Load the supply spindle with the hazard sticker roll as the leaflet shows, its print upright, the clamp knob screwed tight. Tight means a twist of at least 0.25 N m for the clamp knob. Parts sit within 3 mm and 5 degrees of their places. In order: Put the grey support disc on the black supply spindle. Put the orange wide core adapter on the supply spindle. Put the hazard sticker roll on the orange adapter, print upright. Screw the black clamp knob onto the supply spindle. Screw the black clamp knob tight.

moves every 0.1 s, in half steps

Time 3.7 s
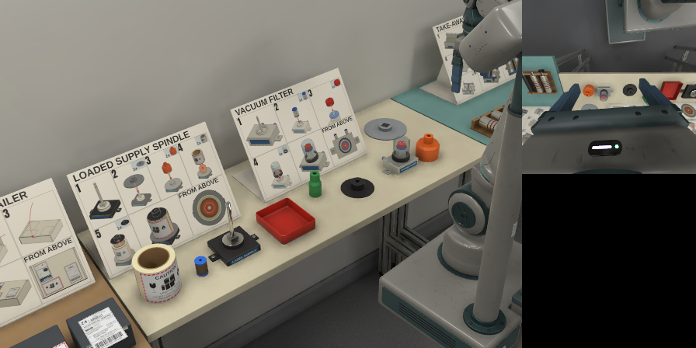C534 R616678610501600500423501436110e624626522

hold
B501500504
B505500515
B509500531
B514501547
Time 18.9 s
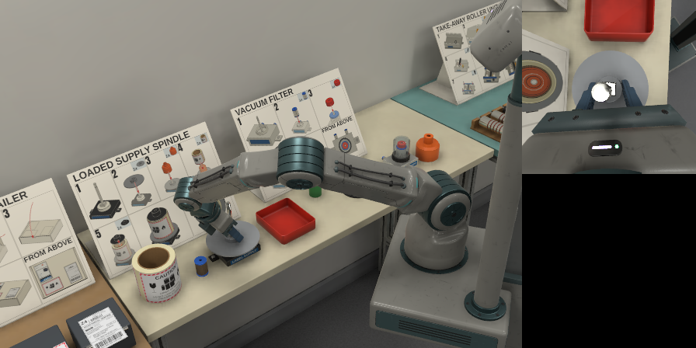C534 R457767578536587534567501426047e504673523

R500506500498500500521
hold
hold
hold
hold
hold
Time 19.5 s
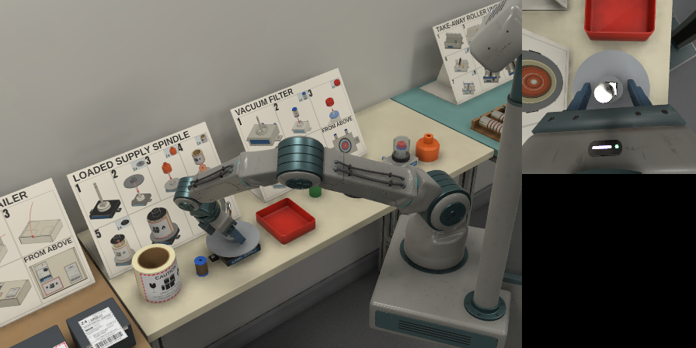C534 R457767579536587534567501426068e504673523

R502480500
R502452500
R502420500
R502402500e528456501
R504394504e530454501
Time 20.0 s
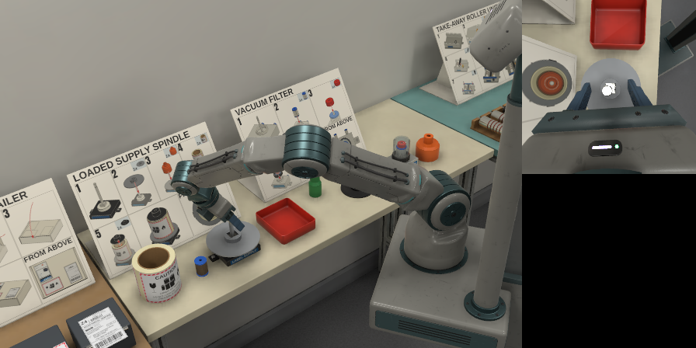C534 R457752579536587534567501426068e509666524

R515396509e533452507
R539416526496502502500e541444512
R564444542494504505500
R581472555494506505500
R588490558494506505500
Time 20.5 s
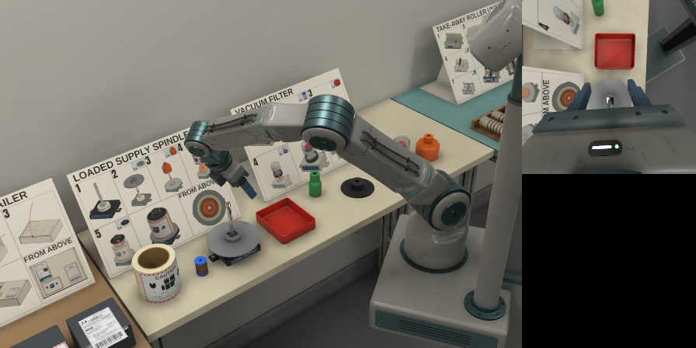C534 R469733586534589530566500425068e520651527

R590500560495506507500
R592500560495506507500
R592500558497506506500
R590500558497506506500e543468528
R588500558495506507500e541472528
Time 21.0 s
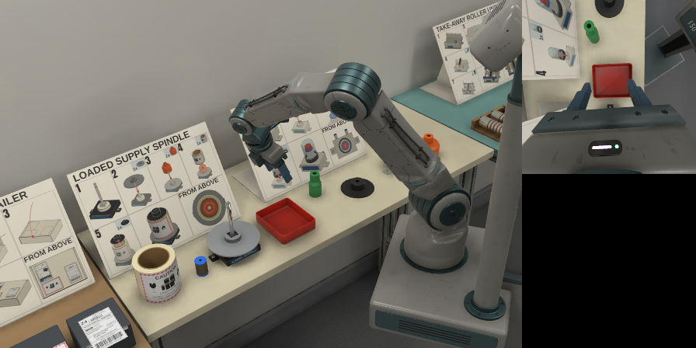C534 R494734602530592524561500421068e534639535

R588500560495506507500
R590500560495506507500
R590500560497506506500
R590500560497506506500
R590500558497504506500
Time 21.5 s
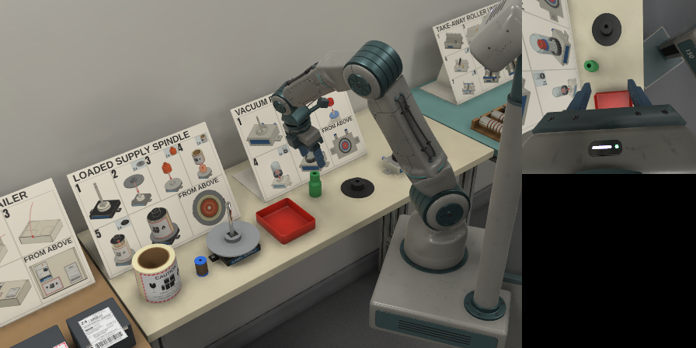C534 R518734618526595518557500418068e545633545

R590500560495506507500
R590500560495506507500e523492534
R588500560497506506500
R588500558497506506500
R588500560497506506500
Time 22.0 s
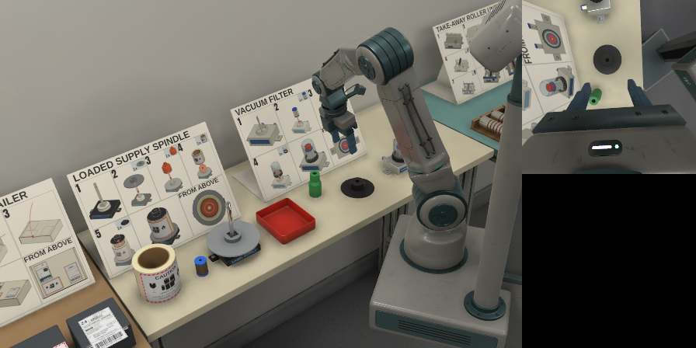C534 R542734634520597512553500415068e552630555

R588500562497504508500
R588500560497504508500
R590500560497506506500
R590500560497506506500
R588500560497506506500
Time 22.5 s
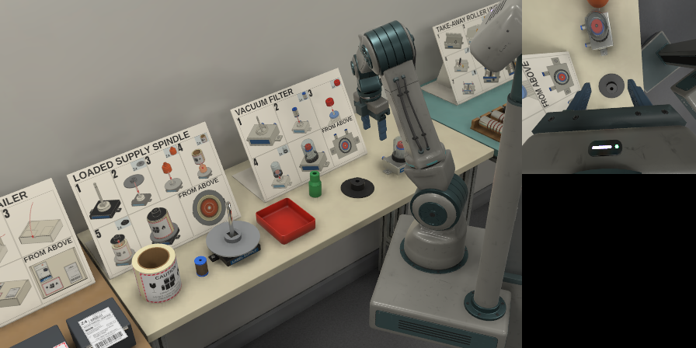C534 R566734650514599507548500413068e556632569

R590498560497506508500e506520564
R590500560497506508500
R588500560499506506500
R590500560499506506500
R590502560497504508500
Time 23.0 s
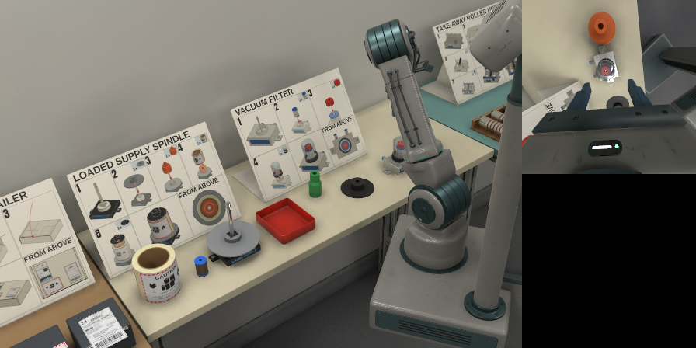C534 R589734665508600504544500410068e560638587

R588508560497504508500
R582526557499506506500
R573548549499506506500
R554570535499506506500e529552570
R532580523499504506500e517548557
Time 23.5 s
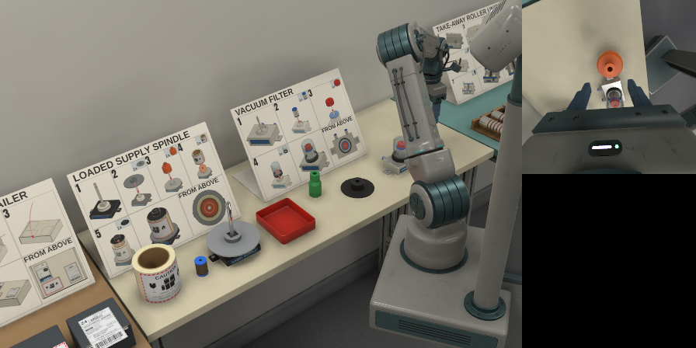C534 R610744679501600500539500408068e570650608

R513568511
R504548502
R500526498
hold
hold
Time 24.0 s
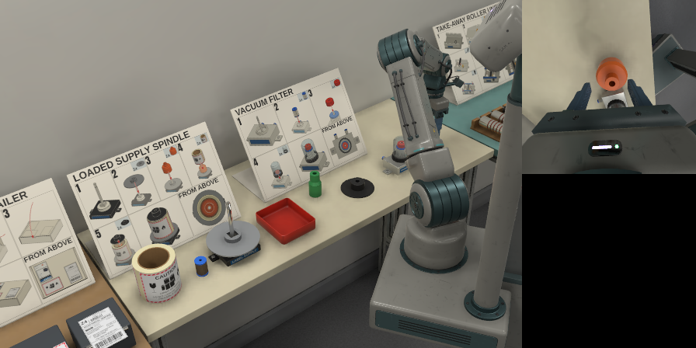C534 R612755680500600500539500408068e571655613

hold
hold
R499512494500502500500
R499524488
R499532490
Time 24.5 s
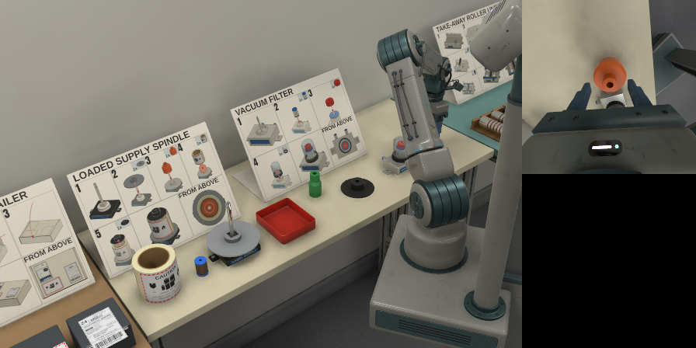C534 R611758679500600500538500407068e571655613

R500530498
R500528500
R500520500
R500510498
hold
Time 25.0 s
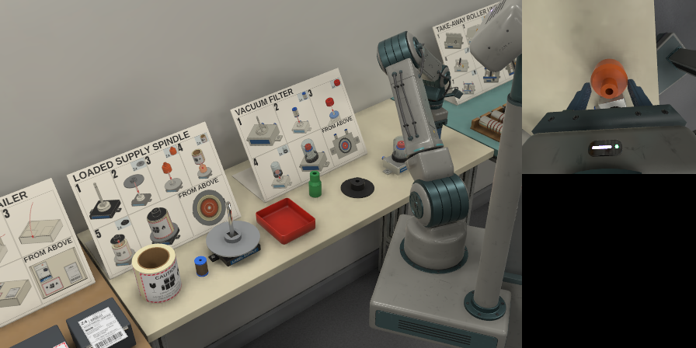C534 R611764678500600500538500407068e572658615

R500500500
hold
R500500500500500500460
R500500500500500500460
R500500500500500500460
R500500500500500500485
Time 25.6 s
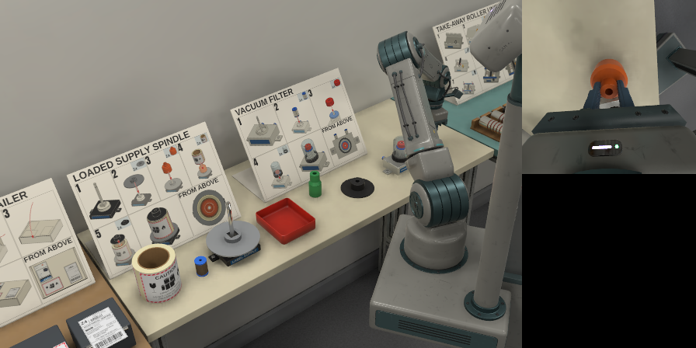C534 R611764678500600500538500407029e572658615

hold
hold
R500476500
R500450500
R498418498500496500500e493468469
R493400495500490500500e492462461
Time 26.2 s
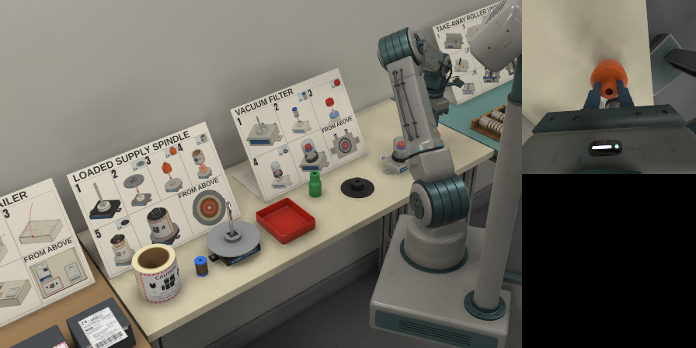C534 R611751678500600500540500408029e571654612

R485392489500482500500
R476394480500478500500
R461404470500476500500
R444416461500476500500
R431434450500478500500
